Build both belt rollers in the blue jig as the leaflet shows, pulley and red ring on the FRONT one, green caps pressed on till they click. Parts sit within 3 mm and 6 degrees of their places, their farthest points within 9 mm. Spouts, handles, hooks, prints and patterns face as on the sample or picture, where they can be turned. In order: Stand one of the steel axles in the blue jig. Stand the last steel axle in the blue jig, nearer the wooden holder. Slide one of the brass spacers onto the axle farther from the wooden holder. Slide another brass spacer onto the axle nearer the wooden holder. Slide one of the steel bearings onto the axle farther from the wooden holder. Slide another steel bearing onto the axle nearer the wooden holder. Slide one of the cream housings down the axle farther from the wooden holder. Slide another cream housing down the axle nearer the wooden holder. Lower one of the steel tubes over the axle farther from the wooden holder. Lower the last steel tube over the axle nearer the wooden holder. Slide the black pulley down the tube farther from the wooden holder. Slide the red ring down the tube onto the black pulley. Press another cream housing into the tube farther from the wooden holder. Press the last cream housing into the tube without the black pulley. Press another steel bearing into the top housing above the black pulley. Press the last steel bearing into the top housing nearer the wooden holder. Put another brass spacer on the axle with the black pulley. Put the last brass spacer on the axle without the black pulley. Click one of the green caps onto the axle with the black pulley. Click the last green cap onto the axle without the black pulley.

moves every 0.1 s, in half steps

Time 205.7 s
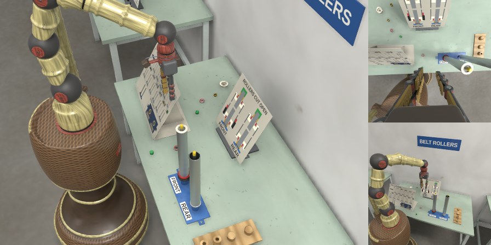C547 R477780554501600500533499405036e379678572

B478544501
B480540500
B482534500
B486528500
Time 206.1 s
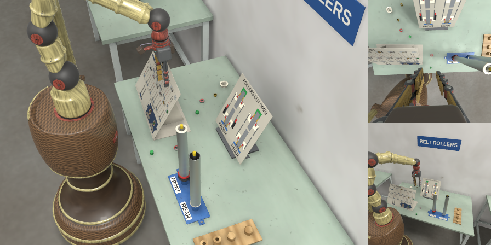C547 R472780573501600499533499406036e373678590

B490520500
B494512500
hold
hold
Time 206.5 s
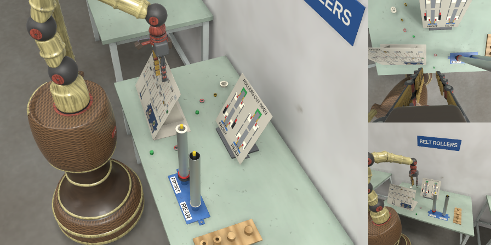C547 R470780579501600499533499406036e371678597

hold
hold
hold
R505500512500500500530
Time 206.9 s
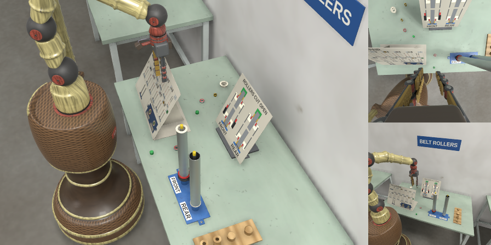C547 R470780579501600500533499406036e371678597

R514508521
R531522543
R542532561
R550542574
